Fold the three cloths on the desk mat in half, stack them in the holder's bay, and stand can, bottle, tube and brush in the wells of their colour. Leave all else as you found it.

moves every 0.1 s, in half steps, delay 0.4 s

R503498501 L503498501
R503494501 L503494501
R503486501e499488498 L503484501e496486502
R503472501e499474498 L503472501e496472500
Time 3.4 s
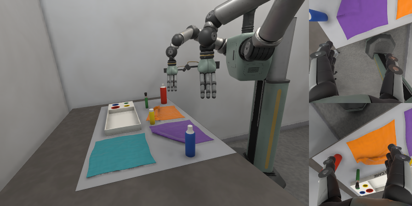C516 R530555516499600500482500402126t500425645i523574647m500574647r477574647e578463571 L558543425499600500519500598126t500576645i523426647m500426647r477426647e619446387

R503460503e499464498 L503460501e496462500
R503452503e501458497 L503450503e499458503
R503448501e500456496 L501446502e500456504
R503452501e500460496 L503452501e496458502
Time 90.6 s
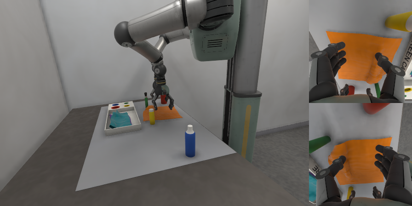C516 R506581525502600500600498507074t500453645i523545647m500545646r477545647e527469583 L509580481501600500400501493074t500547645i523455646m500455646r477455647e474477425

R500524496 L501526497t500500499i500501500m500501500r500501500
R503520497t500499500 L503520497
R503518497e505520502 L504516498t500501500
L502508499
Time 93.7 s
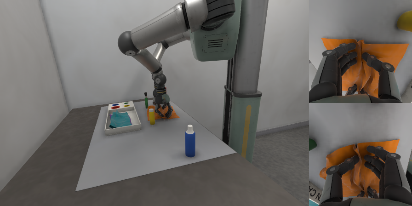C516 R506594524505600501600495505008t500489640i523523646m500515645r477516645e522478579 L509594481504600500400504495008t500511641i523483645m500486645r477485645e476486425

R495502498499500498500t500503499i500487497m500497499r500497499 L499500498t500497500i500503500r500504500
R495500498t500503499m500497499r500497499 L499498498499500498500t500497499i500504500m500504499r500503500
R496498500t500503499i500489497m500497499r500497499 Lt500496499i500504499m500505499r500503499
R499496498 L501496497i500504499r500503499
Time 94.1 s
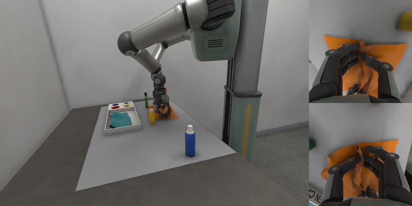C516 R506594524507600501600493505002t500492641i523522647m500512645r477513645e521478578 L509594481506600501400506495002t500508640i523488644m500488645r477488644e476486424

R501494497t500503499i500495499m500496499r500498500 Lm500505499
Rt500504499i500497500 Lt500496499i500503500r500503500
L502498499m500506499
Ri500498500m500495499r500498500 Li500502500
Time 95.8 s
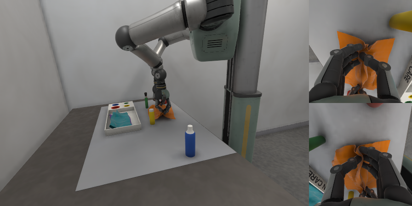C516 R505584524502600500600498505000t500494642i523506644m500512646r477506644e525472582 L509584481502600500400502495000t500506642i523496644m500488646r477495644e475479425

hold
Rt500508497
R502496499 L502496499
R502486499 L501486497
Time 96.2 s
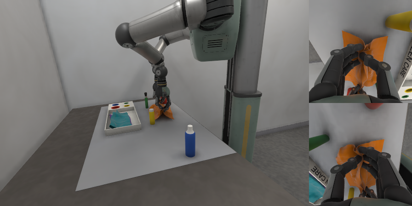C516 R505582524500600500600500505000t500494642i523504644m500512647r477505644e526471582 L509582481500600500400500495000t500506642i523496644m500488646r477495644e475477426

R502474499t500508496i500499499r500497499 L501474497
R501466497m500490496 L501468497
R501464497 L501464497
R502468499i500499500 L501468497
R502474499 L501472497
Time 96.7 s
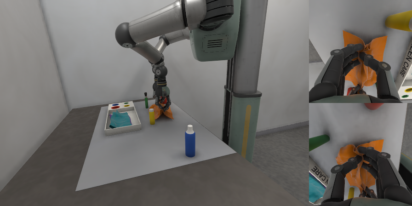C516 R505580524500600500600500505000t500495643i523504644m500512647r477505644e527470583 L509580481500600500400500495000t500506642i523496644m500488647r477495644e474476426

R502484499 L501484497
hold
R501498497m500489497
hold
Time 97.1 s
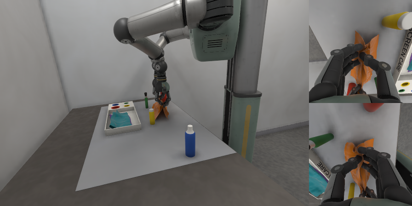C516 R505573524500600500600500505000t500495643i523503644m500512647r477504644e528467584 L509573481500600500400500495000t500506642i523496644m500488647r477495644e474472425

hold
Rt500509496m500489496
hold
hold
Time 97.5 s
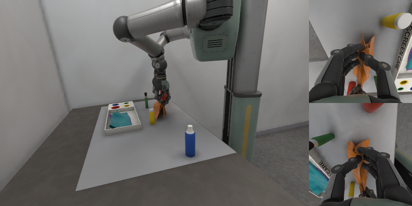C516 R505572524500600500600500505000t500495643i523502644m500512647r477504644e528466584 L509572481500600500400500495000t500506642i523496644m500488647r477495644e474471425

R501478497e498482501 L501480497e500468504
R499456498i500499500 L501456497e498442505
R499430498 L498430496e498434494
R497410497 L496412495500498500500e499418487
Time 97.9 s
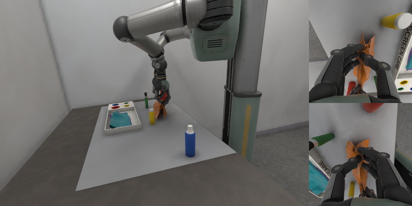C516 R505572524500600500600500505000t500495643i523502644m500512648r477504644e528466584 L509572481500600500400500495000t500506642i523496644m500488647r477495644e474471425

R478402490502498499500r500497500 L480404489500496500500e500404474
R460404482502494499500e482426477 L462406481500496500500e499416455
R439414473500494500500r500497499e471414462 L443416474499494498500e500420444
R427428470500494500500e465422454 L433428469499492498500e506422441
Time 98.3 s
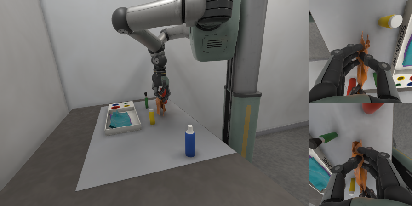C516 R505561524500600500600500505000t500495643i523502644m500512648r477504644e530458585 L509561481500600500400500495000t500506642i523496644m500488647r477495644e474456425

R415448468502492499500m500488496e455448449 L424446469500492500500e501448441
R409470464500490500500r500497499e445474445 L419470467500492500500e498478442
R404490462500490500500 L415492464500490500500
R402508463500492500500 L415508464500490500500
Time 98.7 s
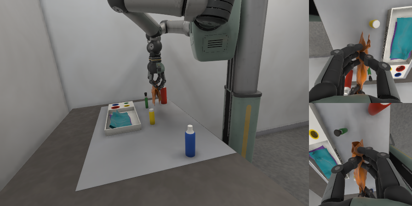C516 R494542520500600500600500509000t500495643i523502644m500512648r477504645e525441578 L499542477500600500400500491000t500506642i523496644m500488647r477495644e474438413

R407530463500492500500t500510495 L420530464498492501500
R414546465501492502500 L426546468498492501500
R427560472499492503500 L439560473501492502500
R441566477499494503500i500499500 L450564478501494502500
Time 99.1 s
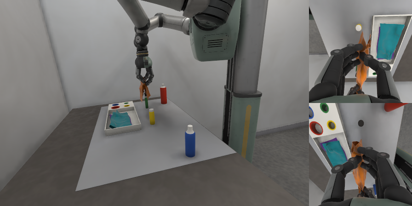C516 R474536512501600500599499516000t500495643i523502644m500512648r477503645e512438565 L481536470500600500401500484000t500506642i523496644m500488647r477495644e473436401

R460554482501496502500 L465554484
R476536490501498502500 L480536489501498502500
R491518495 L491516495501498502500
Li500501500
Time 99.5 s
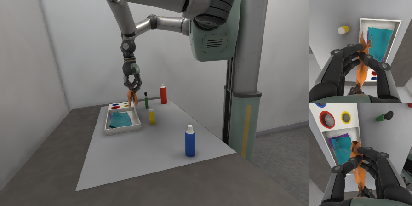C516 R455547505501600500598499522000t500495643i523502644m500512648r477503645e501446552 L465547464500600500402500478000t500506642i523496644m500488647r477495644e470444398

R503498501
L504498498
Lt500493497
Lr500502500
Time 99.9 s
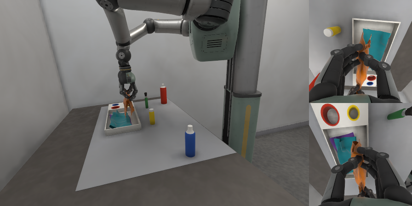C516 R450554503501600500597499523000t500495643i523501644m500512648r477503645e498449549 L460554462500600500403500477000t500506642i523496644m500488647r477495644e469447397

hold
hold
Lm500510497r500503499
hold
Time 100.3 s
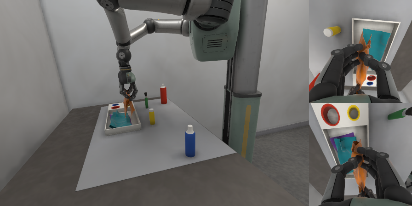C516 R450554504500600500597500523000t500495643i523501644m500512648r477503645e498449549 L461554462500600500403500477000t500506642i523497644m500488647r477495644e469447397

R504504498 L504506498t500492497
R506518500 L504520500i500501500
R507532501 L507534501
R508540503 L509544501t500492496m500511496r500503499
R503542501 L503548501i500502499
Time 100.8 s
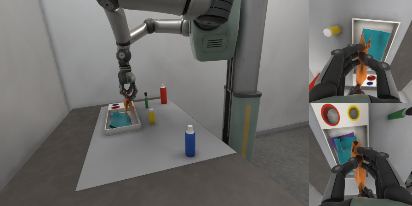C516 R450554504500600500597500523000t500495643i523501644m500512648r477503645e498449549 L461554462500600500403500477000t500506642i523497644m500488647r477495645e469447397

R495542498 L492548497
R487540495 L484546494t500491496
R480538493 L477544492r500503499
R475536493 L475540491
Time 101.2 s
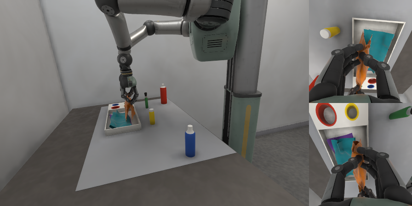C516 R452562504500600500597499523000t500495643i523501644m500512648r477503645e497455549 L462563462500600500403500477000t500505643i523497644m500488647r477495645e468454399

R471536493 L473534492
R468534490 L470530491
R466534491 L468530490m500512496
R466532491 L468528492r500503499
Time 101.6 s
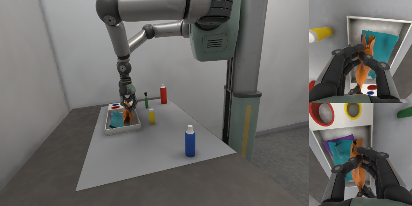C516 R448571503500600501597499523000t500495643i523501644m500512648r477503645e494461544 L457573461500600500403500477000t500505643i523499644m500488647r477496645e468460401

R466534491 L468528492
R468530492 L473526492
R475524493 L478522494
R482516494 L485514495
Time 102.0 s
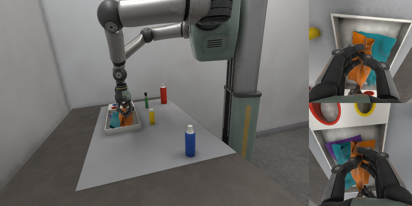C516 R440579501501600501597499523000t500495643i523501644m500512648r477503645e491468535 L450580459500600500403500477000t500505643i523499644m500488648r477496645e468465402

R492506497
L499498498
L502498499
hold
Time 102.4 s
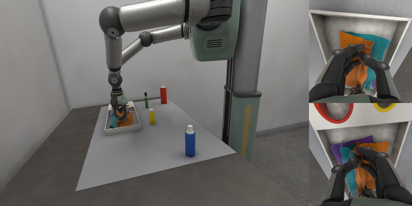C516 R433586499501600501597499523000t500495643i523501644m500512648r477503645e490474527 L444586458500600500403500477000t500505643i523499644m500488648r477496645e468469403

hold
hold
R503498501
hold
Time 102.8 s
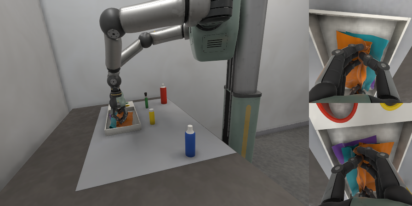C516 R432586499500600501597500523000t500495643i523501644m500512648r477503645e490474527 L443586458500600500403500477000t500505643i523499644m500488648r477496645e468469403

hold
R493500499 L499498498
R483500496t500508496i500501500m500489496r500498499 L495498498t500492496m500511496
R478498494r500499499 L492498497t500493497i500499501r500502499
R480498493t500507497m500490496 L494500496t500494497m500510496
R490498496t500502498i500504501m500493497r500502500 Lt500498498i500496501m500507497r500498500
Rt500494500i500510502m500499498r500508501 L502498499t500506501i500491502m500501498r500492501
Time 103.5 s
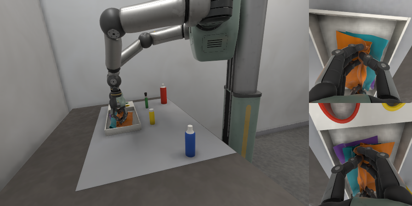C516 R430587499500600500597500523000t500495643i523501644m500512648r477503645e489475524 L443586458500600500403500477000t500505643i523499644m500488648r477496645e468469403

R503498503498500501500t500488502i500513503m500504499r500511502 Lt500512502i500487502m500496499r500488502
Rt500488502i500511502m500505499r500511502 Lt500512502i500489502m500495499
Rt500490502r500507501
Rt500495501
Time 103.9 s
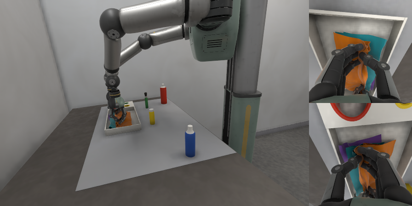C516 R427586498500600501597500523000t500494643i523505645m500511647r477506645e489476519 L442586457500600500403500477000t500506643i523495645m500489647r477494645e468469404

Rm500501500r500501500 Lt500502500
R502496499 L500498500i500499500
R497494499 L490496498
R490494498 L480494493
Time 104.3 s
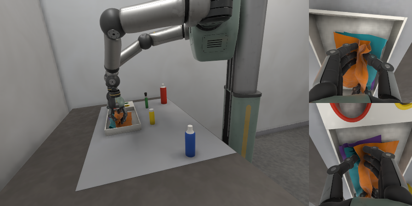C516 R427587498500600500597500523015t500483645i523515647m500516646r477516647e489476520 L442586457500600500403500477015t500517645i523485647m500484646r477485647e468469404

R485492495 L470492491
R482490492 L468490492
R478484494 L464484491e503508503
R475476493t500498500i500502500m500501500r500502500 L464476491
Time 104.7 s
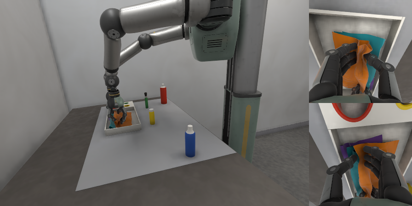C516 R425586498500600500597500523016t500482645i523516647m500516646r477516647e489477518 L439586457500600500403500477016t500518645i523484647m500484646r477484647e468469404

R488466492500498500500t500495500i500505500m500505500r500505500 L480468489
R511464491500496500500t500492500i500509500m500508500r500508500e498482510 L502464488500500500500
R544466486500488500500t500489500i500511500m500511500r500511500e497470560 L524466470
R569472473500480500500t500488500i500512500m500512500r500512500 L543472447
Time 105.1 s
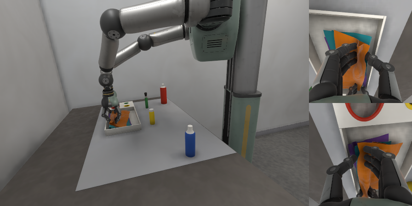C516 R420583497500600500597500523016t500482645i523516647m500516646r477516647e489479509 L431583455500600500403500477016t500518645i523484647m500484646r477484647e468469404

R583472461501474502500t500490500i500509500m500510500 L553478430
R594478454500472500500i500506500m500506500r500506500 L560484421
R594482454499470498500 L561486418
R594484454499470498500 L561486418
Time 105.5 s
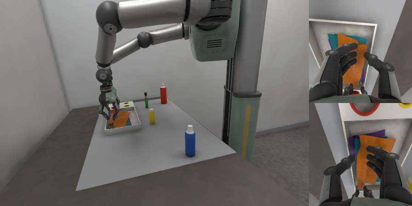C516 R427576493500600500595500531036t500473645i523526647m500526647r477526647e489472520 L435576448500600500403500477016t500518645i523484647m500484646r477484647e468463394

R594484454500470500500 L560486421
R593484457500472500500 L560486421
R593484457499472498500 L560486421e534504410
R593484457499472498500 L560486421
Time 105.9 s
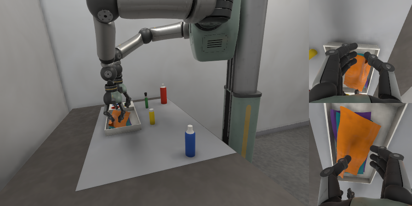C516 R446572483500600500586500552047t500467645i523532647m500532647r477532647e490466532 L448573430499600500403499477016t500518645i523484647m500484646r477484647e470459373

R594484454499470498500 L561486418
R592484455500470500500e495488478 L559486423e551504416
R587486459500472500500e494476470 L556486427e557514418
R581486462499476498500 L552488433e560516425
